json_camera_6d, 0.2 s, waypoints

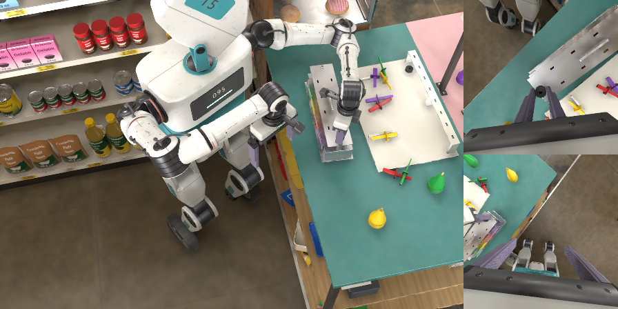R 120 -16 1579, 6 50 86, -76 58 -29, 128. L 376 -62 1852, 6 51 86, 41 -80 44, 28. Base. Camera 1728, -6 -50 -86
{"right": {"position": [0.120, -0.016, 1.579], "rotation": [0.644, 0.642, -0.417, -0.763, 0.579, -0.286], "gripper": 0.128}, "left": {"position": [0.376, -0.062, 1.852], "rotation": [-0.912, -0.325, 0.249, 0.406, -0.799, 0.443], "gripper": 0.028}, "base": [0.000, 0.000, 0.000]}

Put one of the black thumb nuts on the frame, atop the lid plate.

{"right": {"position": [0.120, -0.016, 1.579], "rotation": [0.644, 0.642, -0.417, -0.763, 0.579, -0.287], "gripper": 0.128}, "left": {"position": [0.377, -0.058, 1.861], "rotation": [-0.909, -0.335, 0.248, 0.414, -0.800, 0.435], "gripper": 0.024}, "base": [0.000, 0.000, 0.000]}
